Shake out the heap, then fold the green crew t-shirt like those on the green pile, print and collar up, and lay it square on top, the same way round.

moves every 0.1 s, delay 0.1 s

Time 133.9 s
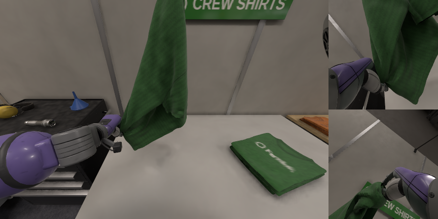C532 R519444352500553585499415553000t518555620i522571626m505538620r488553622e566497287 L454583334500591542500542409000t515462625i522450626m504451626r488453622e385556259 E500532

hold
hold
hold
hold
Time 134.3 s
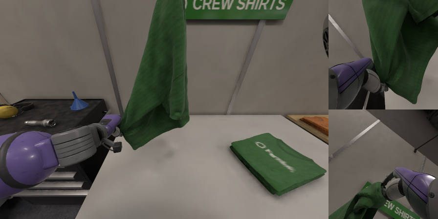C532 R519444352500553585499415553000t518555620i522571626m505538620r488553622e567497287 L454583334500591542500542409000t515462625i522450626m504451626r488453622e385556259 E500532

hold
hold
hold
hold
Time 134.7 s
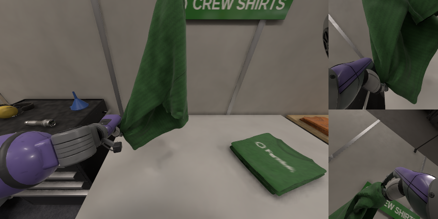C532 R519444352500553585499415553000t518555620i522571626m505538620r488553622e567497287 L454583334500591542500542409000t515462625i522450626m504451626r488453622e385556259 E500532

hold
hold
hold
hold
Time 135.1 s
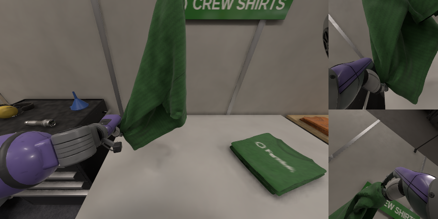C532 R519444352500553585499415553000t518555620i522571626m505538620r488553622e567497287 L454583334500591542500542409000t515462625i522450626m504451626r488453622e385556259 E500532

hold
hold
hold
hold
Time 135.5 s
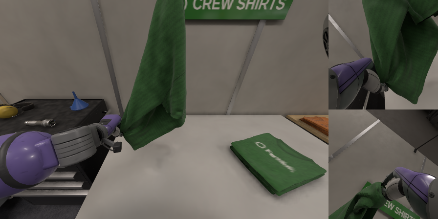C532 R519444352500553585499415553000t518555620i522571626m505538620r488553622e566497287 L454583334500591542500542409000t515462625i522450626m504451626r488453622e385556259 E500532

hold
hold
hold
hold
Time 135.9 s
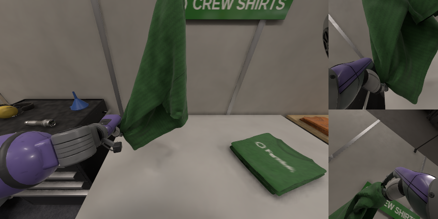C532 R519444352500553585499415553000t518555620i522571626m505538620r488553622e566497287 L454583334500591542500542409000t515462625i522450626m504451626r488453622e385556259 E500532

hold
hold
hold
hold
hold
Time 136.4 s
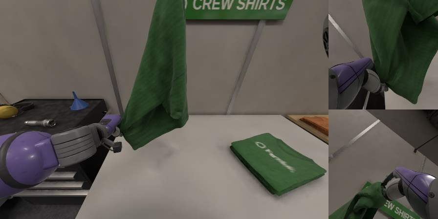C532 R519444352500553585499415553000t518555620i522571626m505538620r488553622e566497287 L454583334500591542500542409000t515462625i522450626m504451626r488453622e385556259 E500532

hold
hold
hold
hold
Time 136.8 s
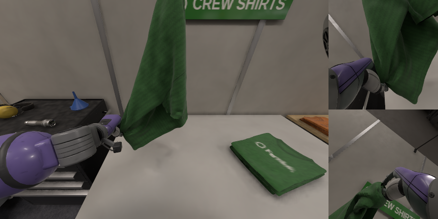C532 R519444352500553585499415553000t518555620i522571626m505538620r488553622e566497287 L454583334500591542500542409000t515462625i522450626m504451626r488453622e385556259 E500532

hold
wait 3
Lt504465483i497519491m501509495r499498500
Lt502486494i499500499m500493500r499488502
Lt500518500i500474502m499474501r498470502
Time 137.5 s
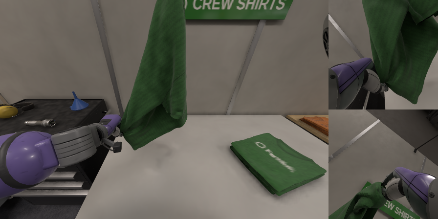C532 R519444352500553585499415553000t518555620i522571626m505538620r488553622e566497287 L454583334500591542500542409000t515462625i522450626m504450626r487452622e385556259 E500532

Lt500533500i500465500m499463500r499463500
Lt500538500i499471499m500470499r501476499
Lt500521499i499482498m501483498r502490498
Li500493499m500494499r501494498
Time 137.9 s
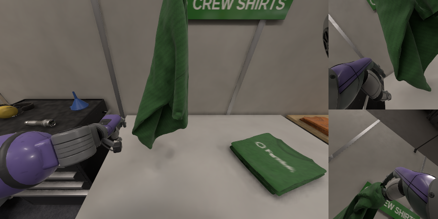C532 R519443352500553585499415553000t518555620i522571626m505538620r488553622e566497287 L454584334500591542500542409063t515493625i521416626m504414626r487416623e385556259 E500532

hold
hold
hold
hold
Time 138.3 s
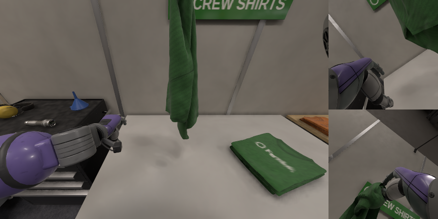C532 R519443352500553585499415553000t518555620i522571626m505538620r488553622e567497287 L454584334500591543500543409071t515496625i521411626m504410625r487411621e385556259 E500532

hold
hold
L499497497502503500500t500503500i500496500m500496500r500496500
L498494495505506499500t500504500i500495500m500495500r500495500
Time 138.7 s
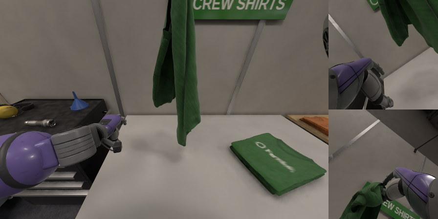C532 R519444352500553585499415553000t518555620i522571626m505538620r488553622e566497287 L454583334500590543500543410071t515496625i521411626m504410625r487410621e385556258 E500532

L496492491509508499500
L495490489511510498500
L495489489512512498500
L495490490511511498500
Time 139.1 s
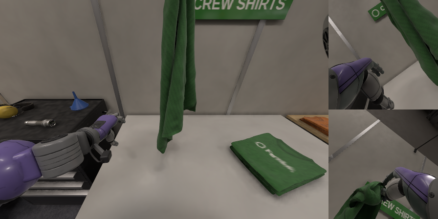C532 R519443352500553585499415553000t518555620i522571626m505538620r488553622e567497287 L453579331508584554489554417079t515500624i521406626m504406625r487406621e379551247 E500532

L496492491509509499500
L497495494506507499500
L499498497
L499500499501501500500
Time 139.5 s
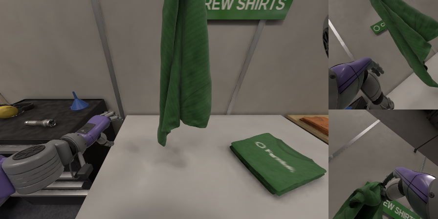C532 R519443352500553585499415553000t518555620i522571626m505538620r488553622e567497287 L452576328516577562481564425080t515500624i521406626m504406625r487406621e376548239 E500532

L500500500
hold
hold
hold
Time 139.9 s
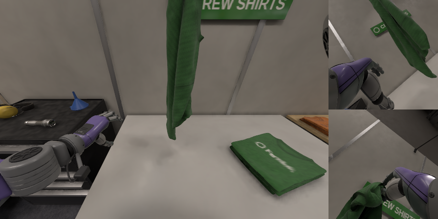C532 R519444352500553585499415553000t518555620i522571626m505538620r488553622e567497287 L452576328517577562480564426080t515500624i521406626m504406625r487406621e376547239 E500532

hold
hold
hold
hold
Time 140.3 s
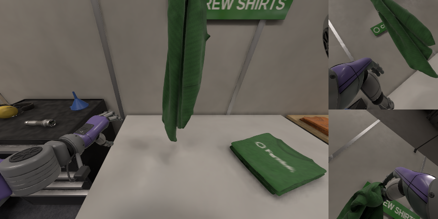C532 R519444352500553585499415553000t518555620i522571626m505538620r488553622e566497287 L452576328516577562480564426080t515500624i521406626m504406625r487406621e376547239 E500532

hold
hold
hold
hold
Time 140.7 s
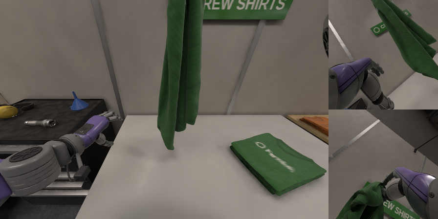C532 R519443352500553585499415553000t518555620i522571626m505538620r488553622e566497287 L452576328516577562480564426080t515500624i521406626m504406625r487406621e376547239 E500532

hold
hold
hold
hold
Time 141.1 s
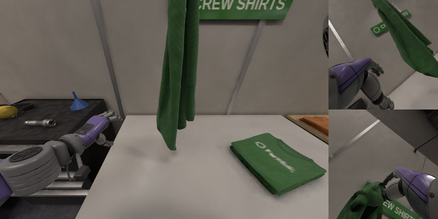C532 R519444352500553585499415553000t518555620i522571626m505538620r488553622e566497287 L452576328517577562480564426080t515500624i521406626m504406625r487406621e376547239 E500532

hold
hold
hold
hold
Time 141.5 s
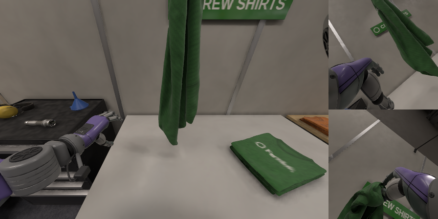C532 R519444352500553585499415553000t518555620i522571626m505538620r488553622e566497287 L452576328517577562480564426080t515500624i521406626m504406625r487406621e376547239 E500532

hold
hold
hold
hold
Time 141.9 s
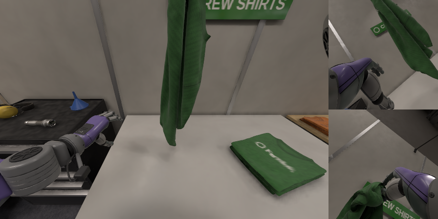C532 R519444352500553585499415553000t518555620i522571626m505538620r488553622e566497287 L452576328516577562480564426080t515500624i521406626m504406625r487406621e376547239 E500532

hold
hold
hold
hold
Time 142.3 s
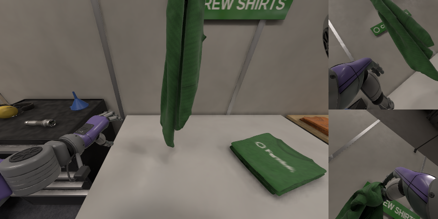C532 R519444352500553585499415553000t518555620i522571626m505538620r488553622e566497287 L452576328516577562480564426080t515500624i521406626m504406625r487406621e376547239 E500532

hold
hold
hold
hold
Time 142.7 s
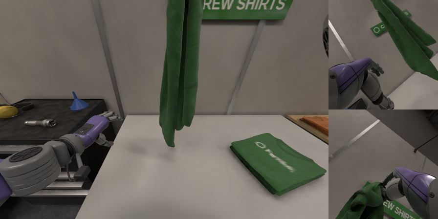C532 R519444352500553585499415553000t518555620i522571626m505538620r488553622e566497287 L452576328516577562480564426080t515500624i521406626m504406625r487406621e376547239 E500532

hold
hold
hold
hold
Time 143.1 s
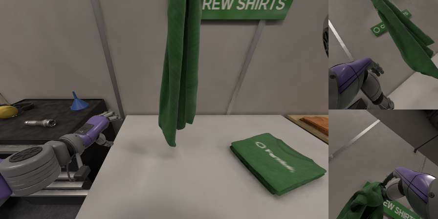C532 R519444352500553585499415553000t518555620i522571626m505538620r488553622e566497287 L452576328516577562480564426080t515500624i521406626m504406625r487406621e376547239 E500532

hold
hold
hold
hold
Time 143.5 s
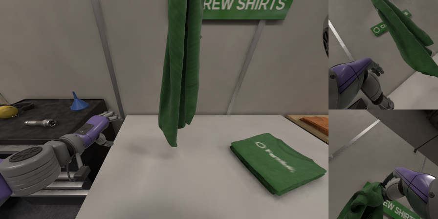C532 R519444352500553585499415553000t518555620i522571626m505538620r488553622e566497287 L452576328516577562480564426080t515500624i521406626m504406625r487406621e376547239 E500532

hold
hold
hold
hold
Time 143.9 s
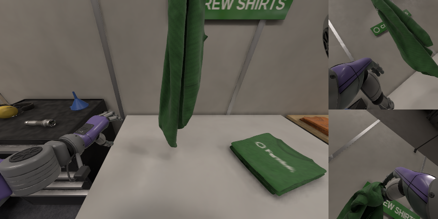C532 R519444352500553585499415553000t518555620i522571626m505538620r488553622e566497287 L452576328516577562480564426080t515500624i521406626m504406625r487406621e376547239 E500532

hold
hold
hold
hold
